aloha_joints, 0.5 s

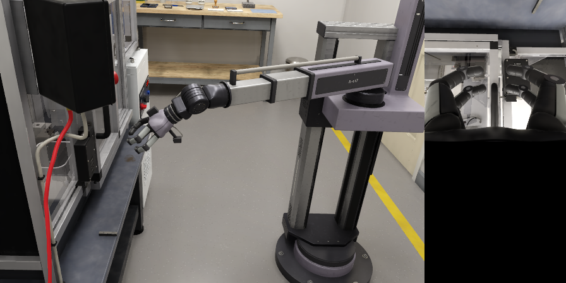R joints 63 129 137 -29 -44 -54, 397 -860 251, 3 -80 -61, 100 5 -1, 34, tips 18 -25 130, 18 25 130, -18 25 130, -18 -25 130. Torso joints 685. Camera 1475 -646 805, -89 3 -45, 2 100 4
[1.098, 0.129, 0.137, -0.505, -0.764, -0.935, 0.27, 0.018, -0.025, 0.130, 0.018, 0.025, 0.130, -0.018, 0.025, 0.130, -0.018, -0.025, 0.130, 0.685]

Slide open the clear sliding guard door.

[1.102, 0.139, 0.147, -0.855, -0.585, -0.630, 0.22, 0.018, -0.022, 0.130, 0.018, 0.022, 0.129, -0.018, 0.022, 0.129, -0.018, -0.021, 0.129, 0.685]
